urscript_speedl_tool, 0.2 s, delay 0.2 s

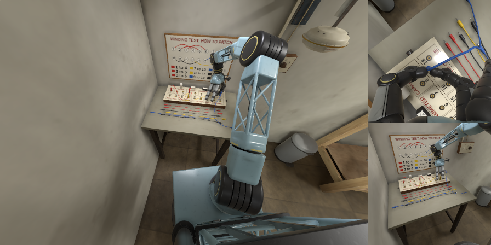R 294 691 796, 22 93 -29, -75 -3 -66, 3, tips 0 -16 158, 30 126 156, 0 10 160, -30 126 156. Base. Camera 786, 0 81 59, 100 0 0

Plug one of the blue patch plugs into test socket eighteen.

speedl(in_tool([0.000, 0.000, 0.000, 0.00, 0.00, 0.00]), a=5)
rq_move(255)
set_thumb([0.000, 0.000, 0.000])
set_index([0.000, 0.000, 0.000])
set_middle([0.000, 0.000, 0.000])
set_ring([0.000, 0.000, 0.000])
set_base([0.000, 0.000, 0.00])
